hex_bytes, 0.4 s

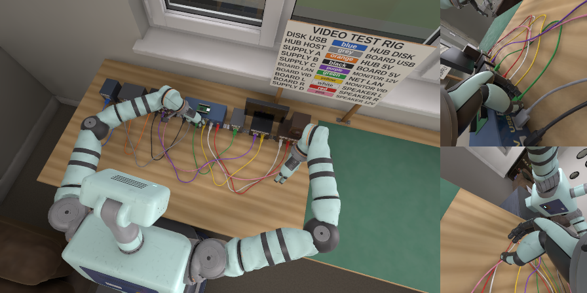R 224 889 247, 0 100 0, -74 0 -67, 30, tips 13 18 104, 20 60 105, 6 61 105. L -118 999 514, 2 100 8, -95 0 32, 8, tips 13 -28 105, 20 -48 105, 5 -51 105. Base. Camera 1792, -1 93 38, 100 1 0

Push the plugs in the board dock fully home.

8028037FE800800800A058008008008008008008008008007D18167FC800800800FFF8077DD7EB7FE8167F6800800800800800800
